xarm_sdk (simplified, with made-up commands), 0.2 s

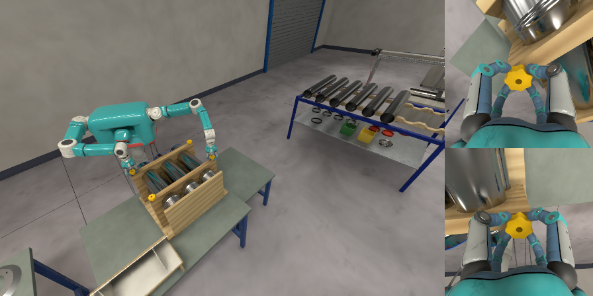R 371 50 511, 0 -1 -100, -35 -94 1, 39, tips 0 -25 122, 26 0 122, 0 27 122, -26 0 122. L 373 632 518, 0 0 -100, 63 -78 0, 38, tips 0 25 122, 26 0 122, 0 -26 122, -26 0 122. Base. Camera 1410 534 1464, -76 13 -64, 21 98 -4
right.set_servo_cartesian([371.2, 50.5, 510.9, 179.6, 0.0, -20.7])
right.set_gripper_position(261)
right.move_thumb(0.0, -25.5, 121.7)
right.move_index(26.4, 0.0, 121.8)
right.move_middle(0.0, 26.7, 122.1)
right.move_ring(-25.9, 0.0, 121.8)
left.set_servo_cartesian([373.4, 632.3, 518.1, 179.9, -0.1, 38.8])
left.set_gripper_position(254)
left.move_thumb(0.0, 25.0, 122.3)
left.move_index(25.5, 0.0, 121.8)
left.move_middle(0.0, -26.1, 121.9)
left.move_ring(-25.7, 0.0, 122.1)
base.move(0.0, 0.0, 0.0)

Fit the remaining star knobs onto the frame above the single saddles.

right.set_servo_cartesian([371.7, 51.8, 508.9, 179.6, 0.0, -20.7])
right.set_gripper_position(161)
right.move_thumb(0.0, -2.2, 109.1)
right.move_index(-6.6, 1.0, 102.9)
right.move_middle(1.0, -8.4, 101.1)
right.move_ring(6.1, 1.0, 104.3)
left.set_servo_cartesian([370.6, 632.5, 515.8, 179.9, 0.0, 38.8])
left.set_gripper_position(153)
left.move_thumb(0.0, 0.4, 108.4)
left.move_index(-8.2, 0.0, 101.2)
left.move_middle(0.0, 8.5, 100.6)
left.move_ring(9.1, 0.0, 101.3)
